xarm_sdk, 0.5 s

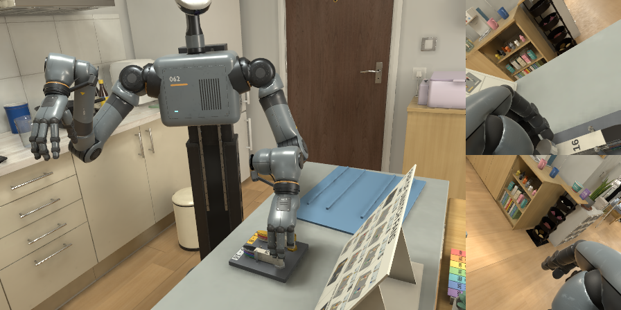R 480 -301 325, 0 1 -100, 100 0 0, 96, tips 17 -13 122, 29 106 123, 6 107 125, -18 107 121. L 580 253 65, 1 1 -100, -99 16 -1, 16, tips 17 -30 123, 25 -62 125, 6 -62 125, -13 -42 57. Base. Camera 1338 241 596, -93 -10 -34, -8 99 -7
right.set_servo_cartesian([479.6, -301.2, 324.7, -179.8, -0.4, 89.7])
right.set_gripper_position(850)
right.move_thumb(16.9, -12.7, 121.9)
right.move_index(29.1, 106.0, 123.5)
right.move_middle(5.6, 107.0, 124.6)
right.move_ring(-18.0, 106.8, 121.1)
left.set_servo_cartesian([579.9, 253.1, 65.0, -179.6, 0.4, -99.2])
left.set_gripper_position(138)
left.move_thumb(16.7, -30.1, 123.1)
left.move_index(24.9, -62.2, 124.5)
left.move_middle(5.6, -62.1, 124.6)
left.move_ring(-13.5, -42.2, 56.8)
base.move(0.0, 0.0, 0.0)

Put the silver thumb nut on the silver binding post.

right.set_servo_cartesian([479.9, -301.0, 324.7, -179.8, -0.3, 89.7])
right.move_thumb(16.8, -12.7, 121.9)
left.set_servo_cartesian([583.2, 251.5, 66.7, -179.7, 0.4, -99.2])
left.set_gripper_position(6)
left.move_thumb(18.6, -43.5, 119.6)
left.move_index(23.9, -54.3, 121.9)
left.move_middle(5.6, -56.6, 122.3)
left.move_ring(-13.3, -41.5, 57.4)
base.move(0.0, 0.1, 0.0)
